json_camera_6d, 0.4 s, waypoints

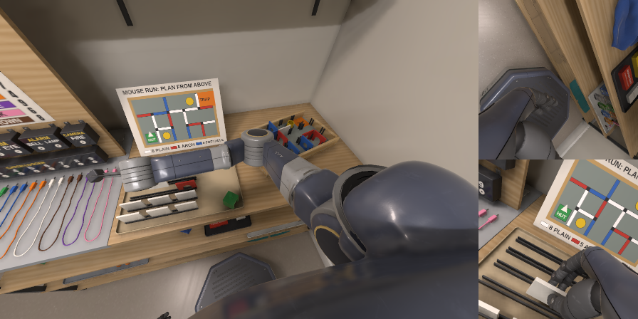R -301 74 568, -21 63 75, -21 -78 59, 3, tips 15 38 124, 24 56 126, 6 56 125, -10 41 64, -21 39 58. L -256 571 544, 87 -29 40, 31 -31 -90, 96, tips 15 12 123, 21 -106 124, 4 -106 125, -13 -107 122, -28 -104 102. Base. Head -25 52. Camera 1466, 0 -61 -79
{"right": {"position": [-0.301, 0.074, 0.568], "rotation": [-0.954, 0.037, -0.297, -0.214, -0.776, 0.593], "gripper": 0.003, "thumb": [0.015, 0.038, 0.124], "index": [0.024, 0.056, 0.126], "middle": [0.006, 0.056, 0.125], "ring": [-0.010, 0.041, 0.064], "little": [-0.021, 0.039, 0.058]}, "left": {"position": [-0.256, 0.571, 0.544], "rotation": [-0.387, -0.904, 0.183, 0.308, -0.313, -0.898], "gripper": 0.096, "thumb": [0.015, 0.012, 0.123], "index": [0.021, -0.106, 0.124], "middle": [0.004, -0.106, 0.125], "ring": [-0.013, -0.107, 0.122], "little": [-0.028, -0.104, 0.102]}, "base": [0.000, 0.000, 0.000], "head": [-0.435, 0.913]}

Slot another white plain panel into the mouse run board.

{"right": {"position": [-0.241, 0.024, 0.569], "rotation": [-0.974, -0.049, -0.222, -0.099, -0.790, 0.605], "gripper": 0.000, "thumb": [0.016, 0.041, 0.123], "index": [0.024, 0.054, 0.126], "middle": [0.006, 0.054, 0.124], "ring": [-0.010, 0.041, 0.064], "little": [-0.021, 0.039, 0.057]}, "left": {"position": [-0.256, 0.571, 0.544], "rotation": [-0.383, -0.906, 0.183, 0.319, -0.315, -0.894], "gripper": 0.096, "thumb": [0.015, 0.012, 0.123], "index": [0.021, -0.106, 0.124], "middle": [0.004, -0.106, 0.125], "ring": [-0.013, -0.107, 0.122], "little": [-0.028, -0.104, 0.102]}, "base": [0.000, 0.000, 0.001], "head": [-0.434, 0.913]}
